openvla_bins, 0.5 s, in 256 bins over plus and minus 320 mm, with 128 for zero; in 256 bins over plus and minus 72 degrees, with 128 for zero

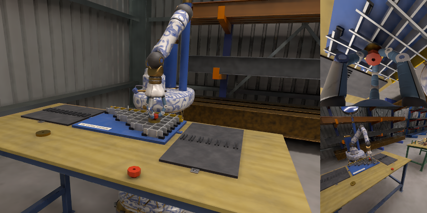R -27 40 1032, -3 97 23, 35 -21 91, 32, tips 0 -24 145, 22 9 146, -18 16 146. Base. Camera 1207, 3 -97 -23

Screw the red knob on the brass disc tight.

128 128 128 128 118 126 71 128 122 129 135 131 130 122 133 130 128 128 128
